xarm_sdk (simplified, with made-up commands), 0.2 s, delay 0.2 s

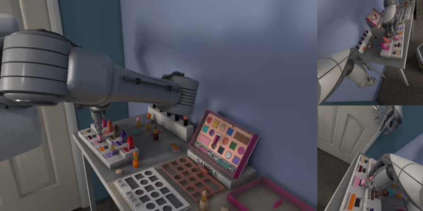R 458 219 78, 2 1 -100, 38 92 1, 1, tips 16 38 134, 18 61 135, 7 49 68, -11 47 60. L 524 501 161, 0 0 -100, -56 83 0, 14, tips 15 -29 135, 17 -73 135, 7 -47 80, -11 -43 71. Camera -79 -683 614, 64 66 -39, 71 -71 -3
right.set_servo_cartesian([458.3, 218.7, 77.9, 179.2, 1.0, 157.5])
right.set_gripper_position(6)
right.move_thumb(16.5, 37.8, 133.7)
right.move_index(18.4, 60.7, 135.3)
right.move_middle(7.3, 48.9, 67.5)
right.move_ring(-11.0, 46.7, 60.3)
left.set_servo_cartesian([524.0, 501.3, 161.4, 179.8, -0.1, -146.2])
left.set_gripper_position(118)
left.move_thumb(15.0, -29.0, 134.7)
left.move_index(16.5, -72.6, 135.4)
left.move_middle(6.7, -46.6, 79.9)
left.move_ring(-11.0, -43.4, 70.9)

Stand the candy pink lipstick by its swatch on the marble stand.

right.set_servo_cartesian([458.7, 219.5, 63.4, 178.8, 1.5, 156.9])
right.set_gripper_position(0)
right.move_thumb(18.4, 53.5, 128.5)
right.move_index(19.6, 45.6, 129.7)
right.move_middle(7.2, 48.5, 67.7)
right.move_ring(-11.0, 46.8, 60.3)
left.set_servo_cartesian([524.1, 501.4, 161.3, 179.8, -0.1, -146.2])
left.move_thumb(14.7, -29.1, 134.7)
left.move_index(15.6, -73.0, 134.8)
left.move_middle(7.1, -46.7, 80.1)
left.move_ring(-11.0, -43.4, 71.0)
